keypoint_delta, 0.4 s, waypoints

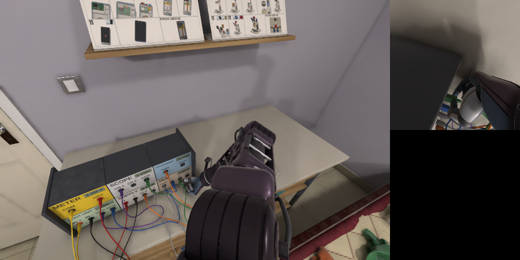R -66 664 412, -100 6 1, 6 100 -4, 0, tips 13 29 90, 16 46 92, 6 37 53, -8 34 48, -18 34 44. Base. Head -66 39. Camera 1503, 0 63 78, 100 0 0

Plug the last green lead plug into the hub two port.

R500500496501499500501499500t504517490i504483487m500500500r500500500l500500500 B500500500
